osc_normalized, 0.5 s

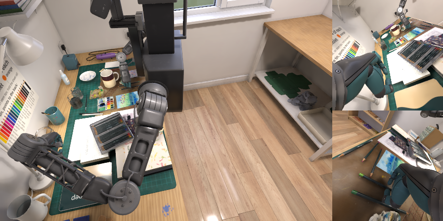R 286 -343 765, 1 -9 -100, -20 98 -9, 6, tips 17 32 106, 18 62 108, 6 43 74, -10 40 66. L 451 331 986, -2 0 -100, -34 94 1, 5, tips 18 -32 106, 18 -62 108, 6 -43 74, -10 -40 66. Base. Camera -42 733 1678, 4 -67 -75, -100 -1 -5

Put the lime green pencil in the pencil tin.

[-0.001, 0.000, -0.078, -0.005, -0.004, 0.007, 0.88, 0.000, 0.000, 0.000, 0.000, 0.000, 0.000, 0.000, 0.000, 0.000, 0.000, 0.000, 0.000, 0.000, 0.000, 0.000, 0.000, 0.000, 0.000, 0.89, 0.000, 0.000, 0.000, 0.000, 0.000, 0.000, 0.000, 0.000, 0.000, 0.000, 0.000, 0.000, 0.000, 0.000, 0.000]
